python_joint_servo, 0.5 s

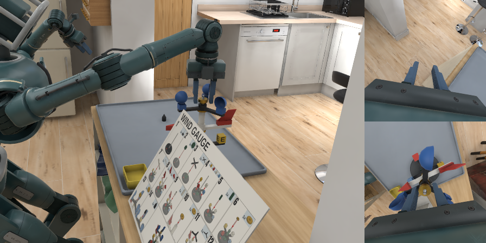R joints 117 19 -108 31 -70 107 -65, 602 -271 1058, -1 -1 -100, 97 -23 0, 37. L joints 146 100 -98 138 -103 113 61, 312 448 1048, 55 38 -74, 57 -82 0, 35. Torso joints 269. Base. Camera 193 -1227 1450, 31 86 -41, 95 -32 4
right.servo_j([2.035, 0.327, -1.882, 0.549, -1.215, 1.872, -1.128])
right.gripper.move(0.037)
left.servo_j([2.549, 1.738, -1.710, 2.403, -1.791, 1.977, 1.059])
left.gripper.move(0.035)
torso.move(0.269)
base.move(0.000, 0.000, 0.000)

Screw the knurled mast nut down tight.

right.servo_j([2.014, 0.327, -1.807, 0.538, -1.280, 1.893, -2.259])
left.servo_j([2.548, 1.739, -1.711, 2.403, -1.792, 1.976, 1.059])
